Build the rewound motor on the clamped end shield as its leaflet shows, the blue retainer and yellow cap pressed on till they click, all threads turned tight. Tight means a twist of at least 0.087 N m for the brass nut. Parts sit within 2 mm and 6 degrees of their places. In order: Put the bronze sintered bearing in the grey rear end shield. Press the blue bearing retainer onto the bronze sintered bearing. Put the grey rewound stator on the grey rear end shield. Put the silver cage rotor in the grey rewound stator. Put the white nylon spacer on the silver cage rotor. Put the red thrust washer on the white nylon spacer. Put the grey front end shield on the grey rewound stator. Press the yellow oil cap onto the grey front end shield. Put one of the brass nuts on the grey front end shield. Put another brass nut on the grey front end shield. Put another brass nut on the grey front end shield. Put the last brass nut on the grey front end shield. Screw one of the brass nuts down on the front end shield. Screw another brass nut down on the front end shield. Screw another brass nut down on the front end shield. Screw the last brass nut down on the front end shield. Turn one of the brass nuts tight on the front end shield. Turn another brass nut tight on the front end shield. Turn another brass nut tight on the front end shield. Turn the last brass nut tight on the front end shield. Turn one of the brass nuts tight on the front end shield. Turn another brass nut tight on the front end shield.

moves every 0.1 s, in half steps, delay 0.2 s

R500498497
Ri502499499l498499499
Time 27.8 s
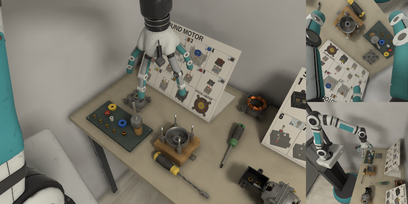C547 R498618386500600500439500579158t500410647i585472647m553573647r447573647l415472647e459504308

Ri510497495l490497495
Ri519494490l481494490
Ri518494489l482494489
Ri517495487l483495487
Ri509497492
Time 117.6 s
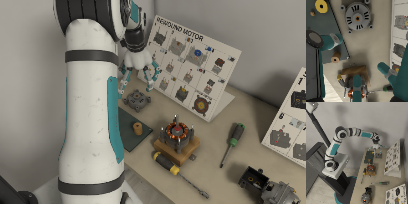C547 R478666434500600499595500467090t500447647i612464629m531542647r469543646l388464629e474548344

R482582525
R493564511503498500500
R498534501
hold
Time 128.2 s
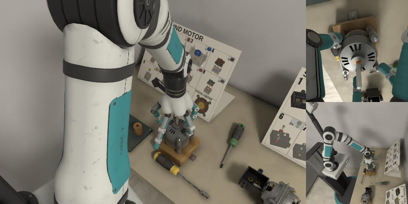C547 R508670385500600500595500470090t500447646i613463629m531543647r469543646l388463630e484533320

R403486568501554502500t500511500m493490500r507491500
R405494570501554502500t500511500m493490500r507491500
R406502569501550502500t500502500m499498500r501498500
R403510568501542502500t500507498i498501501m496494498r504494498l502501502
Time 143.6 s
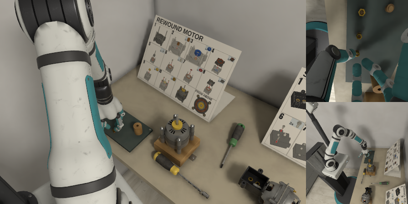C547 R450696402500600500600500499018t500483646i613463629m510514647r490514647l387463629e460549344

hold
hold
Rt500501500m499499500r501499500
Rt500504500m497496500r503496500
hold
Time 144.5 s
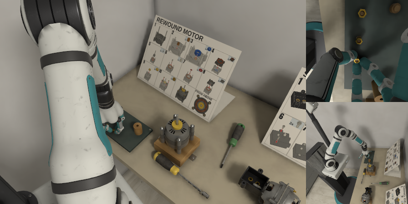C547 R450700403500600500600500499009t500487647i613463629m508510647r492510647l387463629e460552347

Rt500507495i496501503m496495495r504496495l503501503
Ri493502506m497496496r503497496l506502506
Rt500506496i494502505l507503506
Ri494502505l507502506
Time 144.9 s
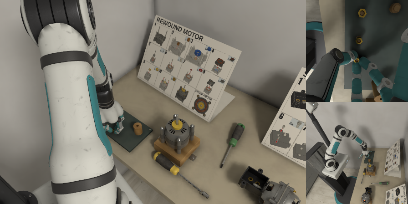C547 R450700403500600500600500499007t500488647i610464631m507509647r493509646l389463631e460552347

Rt500504498i494502505r503497498l506502504
Rt500503499i494502505m497496497r502498499
R500492497i497501502l501501501
R503468497i501500499l503501502
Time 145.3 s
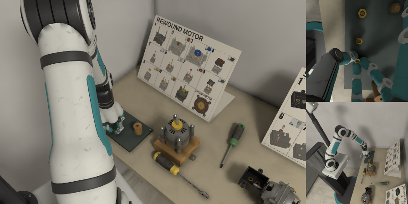C547 R450700403500600500600500499007t500488646i603466637m507509647r493509646l398466638e460552347

R506438495i503499497l503501502
R518410488500506500500l501500500
R536396481500510500500r503498498l501500500
R557400472500516500500t500505497l501500501
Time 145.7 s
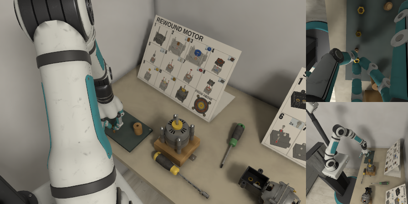C547 R451690402500600500600500499007t500488647i600468640m507509647r493509647l401468640e461547343

R572414462498522501500i504499497r503497498l503501502
R587430455497524500500t500506497i503499498m496496497l504501502
R596446450499526498500m496495497
R602460448499530498500t500505498r504497498l503501501
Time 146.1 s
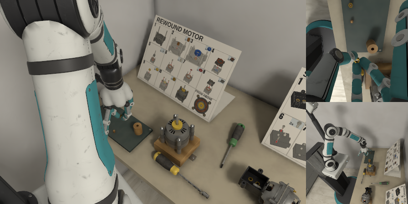C547 R465670395499600501599501485007t500489646i600467640m507509647r493509646l402468641e468535326

R605472445499530498500i501500499l502501501
R608486446499530498500
R608496446499532498500
R604510447499530498500t500505497i497501502
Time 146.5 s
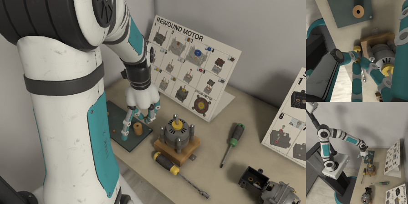C547 R487662383499600501593501463007t500489647i602467638m507510647r493509647l406469642e475528311

R593524453499526498500
R566536467499518498500i496501503
R539540481500510497500
R517526489
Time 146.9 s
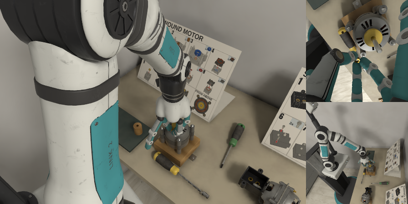C547 R508665372499600500583501444007t500489646i600468640m507510647r493509647l406469643e481528307

R503508495499502498500t500504498i502499499r503498498
Rt500503498i503499497m496495497l499500500
R500498497i505498496m496496497l497499499
Rl496499498
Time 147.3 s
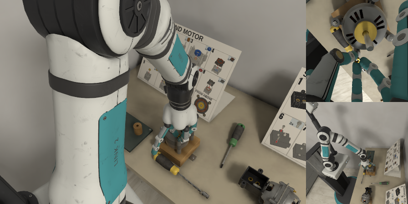C547 R511670371500600500581500442007t500489646i600467640m507510647r493509647l406469642e484529311

Ri506498496
hold
R502500499m497496497l498499499
hold
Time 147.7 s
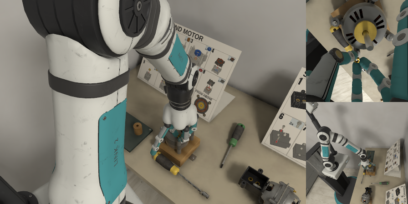C547 R511670371500600500581500442007t500488646i602467638m507509647r493509647l402468641e484529311

hold
hold
R499508498
R499516498
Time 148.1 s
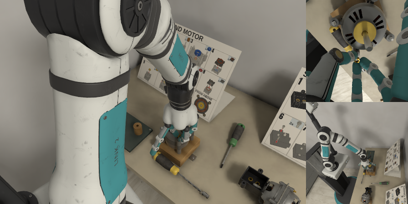C547 R512670371500600500581500442007t500488646i605466636m507509647r493509646l401468640e484529311

R500518497
R500514497t500503499m497497498r502499499
R500508497t500501500m499499500r501500500
Rt500499500m501500500r500500499
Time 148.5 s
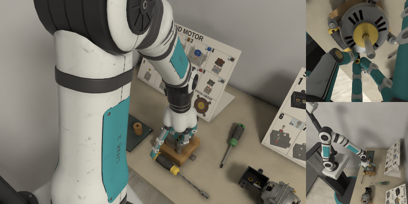C547 R512673371500600500581500442007t500488646i605466636m507509647r493509647l401468640e485530313

Rm501501500r500500499
Rt500498500r500501500
Rt500498500m501501500r499501500
Rt500497501m501501500r499501500
Rt500496501
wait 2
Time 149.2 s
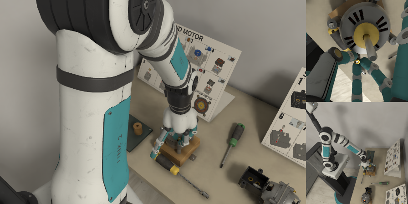C547 R511674371500600500581500442010t500488645i605466636m509511647r492511646l401468640e485531314

Rt500496502
hold
Rt500496502
R499494498
R499472498t500496502
R496448501500498500500t500495502m501502500r499502500
R476444509500494500500t500499500i503499498l495498496
R455452521500488500500i505498495r499502500l491497493
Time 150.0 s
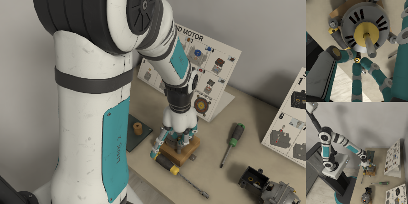C547 R511671371500600500581500442014t500483647i605466636m509511647r492511646l401468640e484530312

R428466538500480500500t500501499i505498495l490497492
R405478549500476500500i504499497l492498493
R395490552501474502500
R395498555501472502500l497499497
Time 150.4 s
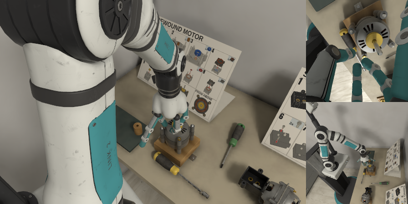C547 R502661377500600500586500450017t500482647i606465635m510513647r491513646l393465634e479527307

R396508553501472502500i504499496
R396516553500472503500
R398526552500472503500
R400536551501474502500l499500500
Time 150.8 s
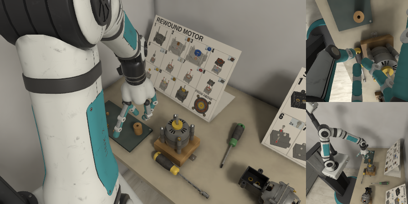C547 R479661389501600500595499469018t500483646i610464632m510513647r490513646l388464630e473529314

R404548550501476502500
R411562546501476502500
R425578538501480502500
R442588530501484502500
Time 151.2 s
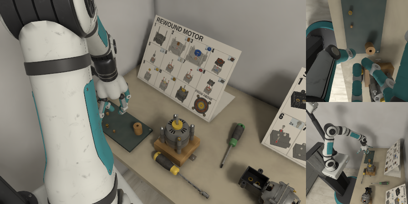C547 R456668401501600500599499488018t500483646i613463629m510513647r490513646l387463629e465536328

R465582518501490502500
R487564506
R497534500
hold
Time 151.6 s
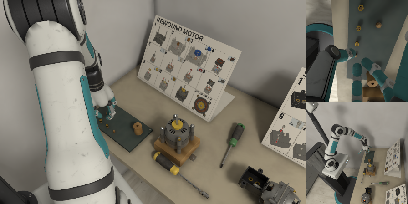C547 R443686409501600499600499501018t500483646i613463629m510513647r490513646l387464629e458548342

hold
hold
R502522499
R502542499
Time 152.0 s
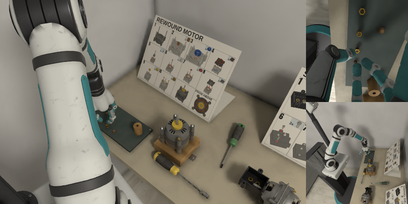C547 R443691409500600500600500501018t500483646i613463629m510513647r490513646l387464629e457550345

R500540497
R499526498501498502500
R500512497
R502502499
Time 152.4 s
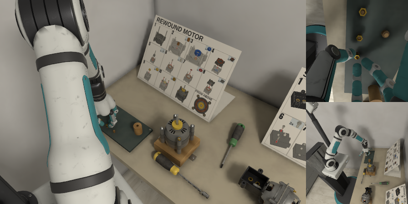C547 R443698409500600500600500501018t500483646i613463629m510513647r490513646l387464629e457554348

hold
Rt500501500m498498499r501499500
Rt500505500m496496499r502496500
Rm496496500
Rt500505500m497496500r503496500
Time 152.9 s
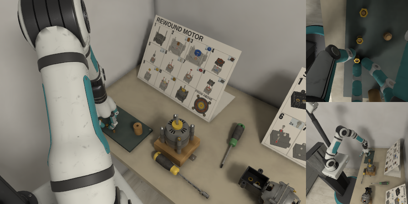C547 R443700409500600500600500501017t500483646i613463629m510513647r491513646l387464629e456555349

Rt500505500m497496500r503496500
Rt500500499m500499500r504496500
Rt500502498m498497498r502498498
Rt500506496i497501503m496495496r503496496l502500502
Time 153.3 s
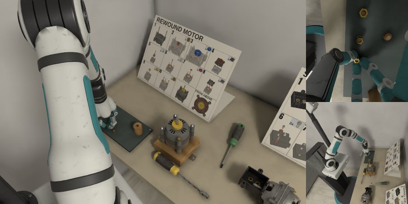C547 R443700409500600500600500501008t500488647i613463629m507510648r492510647l387464629e456555349

Rt500506497i495502505m496496497r502498497l504501504
Rt500505498i494502505m498497498l505502505
Ri494502505m498496498l505502504
Ri495501504r502498499
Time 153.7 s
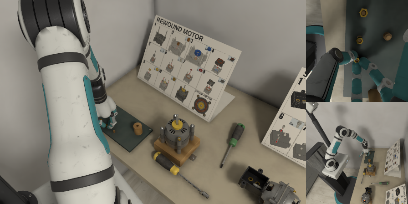C547 R443700409500600500600500501007t500488646i611464631m506509647r493508646l389464631e456555349

Ri495502504l502501502
R500494497i496501503l505501503
R503470497
R507444496502498499500l502500501
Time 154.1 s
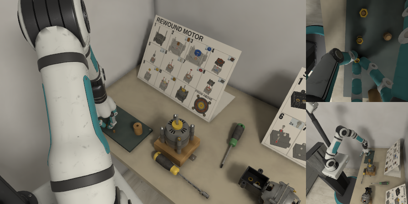C547 R443700409500600500600500501007t500488647i604466637m507509647r493509647l394466635e456555349

R523420494500492500500m497495497l502501501
R544410490500486500500
R567416487500480500500
R584430483499476498500t500505498i499501501r503497498l502501501
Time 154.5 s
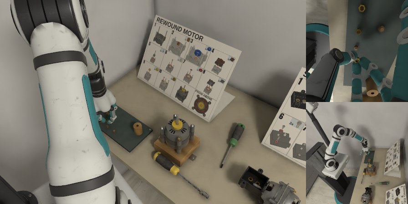C547 R445689409500600501600500504007t500488647i602467638m507509647r493509647l398467638e459548343

R597444483499472498500t500506497i498501501m497494496l503501502
R603456483499468498500i498501501l504501503
R606466481499466498500i497501501
R607476480499466498500i496501502m496494497l503501502
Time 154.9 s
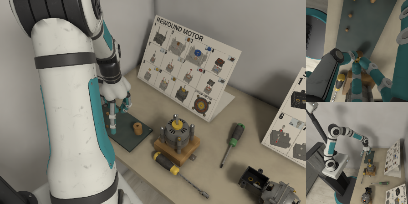C547 R463673405500600501597500522007t500488647i601467639m507509647r493509647l402468640e468538332

R610482480500466500500i495501503l503501501
R610488480500466500500
R607496480499468498500
R599504482500470497500
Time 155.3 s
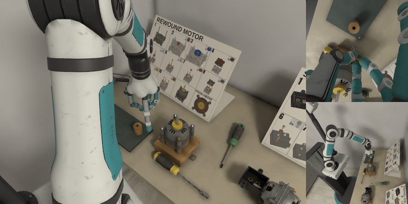C547 R487667401499600501588500547007t500488647i596469641m508509647r493509646l406469643e477535326

R572512487500476497500
R542518491500486497500
R519512495499494498500
hold
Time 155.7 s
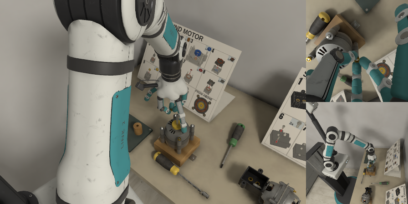C547 R508668397499600500576500565007t500488647i594469643m508509647r493509647l407470643e485536326

hold
hold
hold
R500508497
